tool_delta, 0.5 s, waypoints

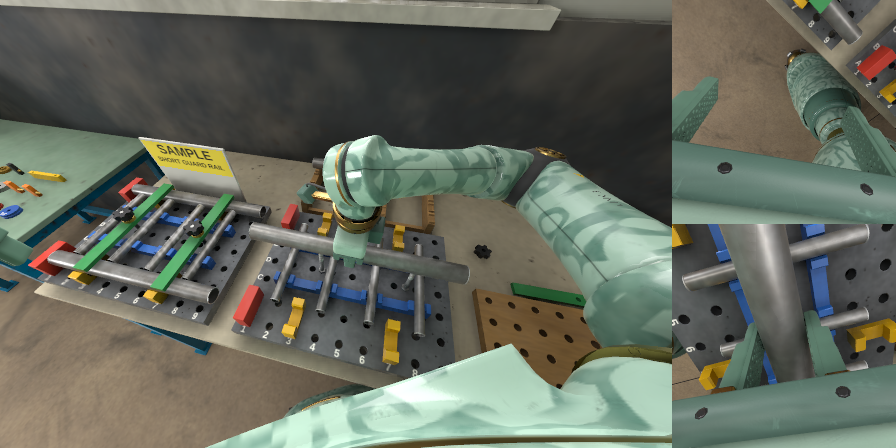R 32 376 237, 1 99 11, 23 -10 97, 36. L -393 198 109, 1 100 0, 97 -1 26, 110. Base. Head -15 51. Camera 524, 0 77 63, 100 0 0

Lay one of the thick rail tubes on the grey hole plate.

R470385523511499499465 L500500500 B500500500
